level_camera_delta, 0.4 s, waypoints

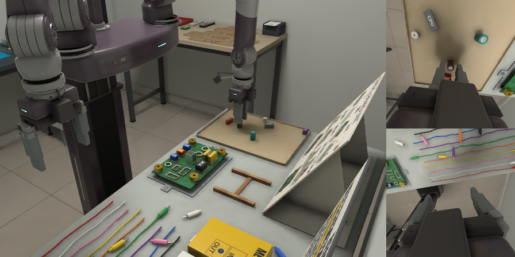R -264 363 560, 0 100 1, -57 1 -82, 94. L 152 563 1055, 0 100 0, -57 0 -82, 28. Base. Camera 606, -1 50 87, 100 2 0

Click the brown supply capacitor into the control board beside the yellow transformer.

R500499500 L501513500500500500500 B500500500
